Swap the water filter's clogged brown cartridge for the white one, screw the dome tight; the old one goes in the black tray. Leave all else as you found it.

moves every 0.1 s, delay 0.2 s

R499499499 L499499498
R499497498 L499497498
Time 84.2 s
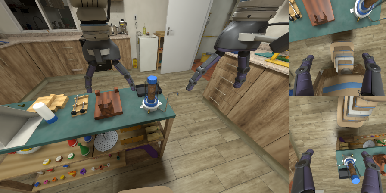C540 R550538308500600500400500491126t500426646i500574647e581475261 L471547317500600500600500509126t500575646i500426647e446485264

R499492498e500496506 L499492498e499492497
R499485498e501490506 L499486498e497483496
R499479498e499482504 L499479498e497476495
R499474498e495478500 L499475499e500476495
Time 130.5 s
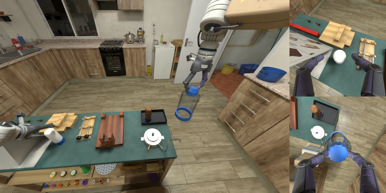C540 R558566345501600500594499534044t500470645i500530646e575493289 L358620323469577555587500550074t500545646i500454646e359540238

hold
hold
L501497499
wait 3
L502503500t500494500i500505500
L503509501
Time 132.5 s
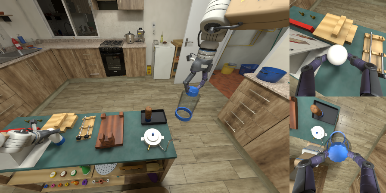C540 R558566345501600500594499534044t500470645i500530646e575493289 L359636325469577555587500550044t500530646i500469647e361545246

Lt500466485i500549474
L501498500t500462481i500553468
Lt500461481i500553468
L501495499
L501491499
L503481499
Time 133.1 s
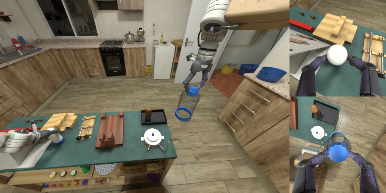C540 R558566345501600500594499534044t500470645i500530646e575493289 L359636325469577555587500549039t500527645i500471646e361545246

L505470499
L507457499
L510448500
L515447500499502500500
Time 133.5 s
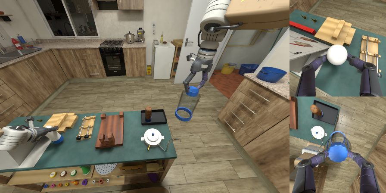C540 R558566345501600500594499534044t500470645i500530646e575493289 L360627325469577556587500549039t500527645i500471646e360543243

L522450501499504500500
L531457502498508500500
L541463502498511500500
L549471502498514499500
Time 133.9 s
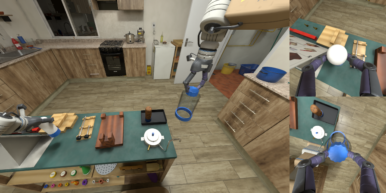C540 R558566345501600500594499534044t500470645i500530646e575493289 L367607326471577556589500546039t500527645i500471646e359537241

L553478502498515499500
L557484503498516499500
L558489503499516500500e513486526
L559493502500516500500e516486528
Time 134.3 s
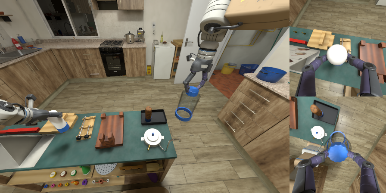C540 R558566345501600500594499534044t500470645i500530646e575493289 L386597327483579559596500527039t500527645i500471646e362532247

L558495502500515500500
L558496502501515499500
L560497502502516499500
L558497502502515499500
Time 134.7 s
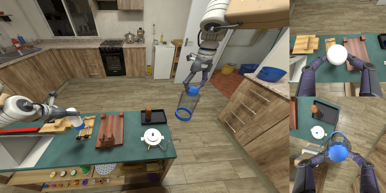C540 R557566345501600500594499534044t500470645i500530646e575493289 L410595329496579561600500505039t500527645i500471646e368526258

L559497501501515500500e528493531
L559498501500515500500e531493530
L558499501500515500500e532496528
L558501500499515500500e532499526
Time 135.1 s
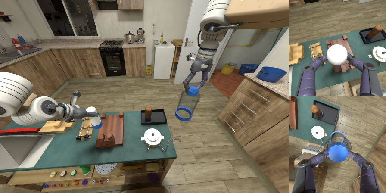C540 R557566345501600500594499534044t500470645i500530646e575493289 L435595330510578562599500484039t500527645i500471646e378524270

L557501499499515500500
L558502499499516500500
L557503500499515500500
L557507500500515500500
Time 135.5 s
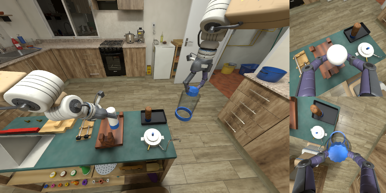C540 R557566344501600500594500534044t500470645i500530646e574492289 L459596330522579557593500463039t500527645i500471646e392522281

L555510499500515499500
L554515499501515499500
L553517499501514498500
L553519499501514498500e534520511
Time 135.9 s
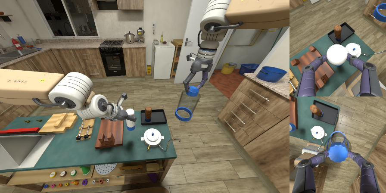C540 R557566344501600500594500534044t500470645i500530646e574492289 L482600331534580550583500444039t500527645i500471646e406526289

L551519500502514498500e533518508
L543517500502512498500e528519506
L532515500502509498500
L519514499502505499500
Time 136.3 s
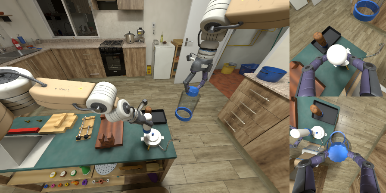C540 R557566344500600500594500534044t500470645i500530646e574492289 L505608331544578544570500429039t500527645i500471646e421533294

L508511499501502499500
L502506498
L498503499
hold
